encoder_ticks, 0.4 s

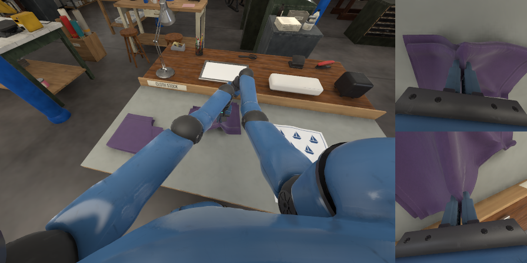R joints 17 57 41 22 -86 10, 760 -334 925, 29 31 -91, 37 84 40, 10. L joints -43 71 14 -2 -80 19, 585 -249 918, 8 -3 -100, 41 91 1, 10. Torso joints 625. Base. Head -11 55. Camera 102 -15 1540, 56 -11 -82, -20 -98 0
2240,2692,2519,2300,1064,2159,10,1556,2857,2203,2026,1134,2269,10,625,0,0,2048,1919,2675

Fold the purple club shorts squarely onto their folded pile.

2240,2694,2508,2301,1073,2155,6,1556,2859,2190,2026,1144,2270,5,669,0,0,2048,1919,2675
